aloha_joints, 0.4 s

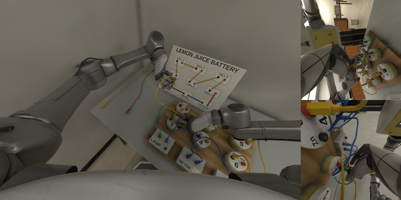R joints 45 83 -94 136 -14 12 -13, 377 -135 117, 58 59 -56, -71 70 0, 6, tips 17 35 122, 18 67 123, 7 47 79, -11 44 71. L joints 71 20 -63 61 -47 105 12, 501 -97 229, -37 -74 -56, 89 -45 0, 0, tips 18 -40 122, 19 -62 124, 7 -49 68, -12 -46 60. Torso joints 778. Base. Camera 129 1 617, 59 2 -81, 4 -100 0
[1.237, 0.347, -1.096, 1.061, -0.824, 1.833, 0.217, 0.00, 0.018, -0.040, 0.122, 0.019, -0.062, 0.124, 0.007, -0.049, 0.068, -0.012, -0.046, 0.060, 0.782, 1.452, -1.649, 2.376, -0.236, 0.207, -0.235, 0.06, 0.017, 0.035, 0.122, 0.018, 0.067, 0.123, 0.007, 0.047, 0.079, -0.011, 0.044, 0.071, 0.778, 0.000, 0.000, 0.000]

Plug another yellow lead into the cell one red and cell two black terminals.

[1.237, 0.347, -1.096, 1.061, -0.824, 1.832, 0.217, 0.00, 0.019, -0.052, 0.117, 0.021, -0.053, 0.120, 0.007, -0.048, 0.068, -0.012, -0.046, 0.060, 0.795, 1.450, -1.651, 2.376, -0.235, 0.206, -0.226, 0.03, 0.017, 0.038, 0.121, 0.018, 0.064, 0.122, 0.007, 0.047, 0.080, -0.011, 0.044, 0.071, 0.778, 0.000, 0.000, 0.000]
